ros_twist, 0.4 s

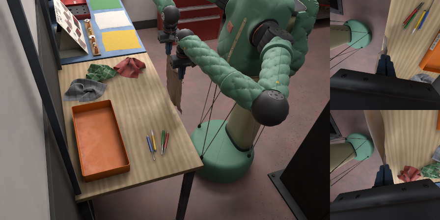R 514 -17 1135, 0 0 -100, 100 0 0, 2. L 514 179 1125, -1 0 -100, 100 0 -1, 2. Base. Camera 967 1176 2011, -25 -65 -72, -95 31 5

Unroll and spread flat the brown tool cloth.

right_twist: {linear: {x: 0.000, y: 0.002, z: -0.001}, angular: {x: 0.00, y: 0.00, z: 0.00}}
right_gripper: {position: 0.001}
left_twist: {linear: {x: 0.001, y: 0.000, z: 0.000}, angular: {x: 0.00, y: 0.00, z: 0.00}}
left_gripper: {position: 0.000}
cmd_vel: {linear: {x: 0.000, y: 0.000}, angular: {z: 0.000}}
